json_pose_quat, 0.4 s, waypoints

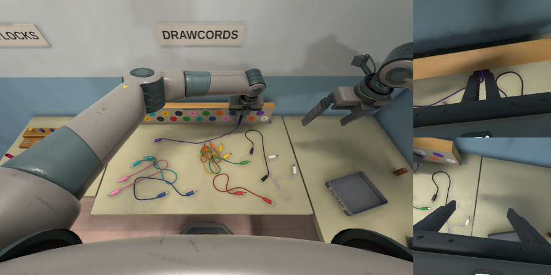R 504 -422 206, 21 0 -98, 0 -100 0, 128. L 635 -157 56, 19 0 -98, 0 -100 0, 12. Base. Head 0 56. Camera 128 -4 669, 56 0 -83, 0 -100 0
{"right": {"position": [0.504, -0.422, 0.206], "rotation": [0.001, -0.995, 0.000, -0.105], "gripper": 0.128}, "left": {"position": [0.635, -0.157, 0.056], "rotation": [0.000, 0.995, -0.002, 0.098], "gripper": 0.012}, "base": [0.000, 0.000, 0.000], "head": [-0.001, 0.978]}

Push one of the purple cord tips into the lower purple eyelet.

{"right": {"position": [0.503, -0.422, 0.206]}, "left": {"position": [0.634, -0.156, 0.057], "rotation": [-0.001, 0.995, -0.001, 0.100], "gripper": 0.027}}
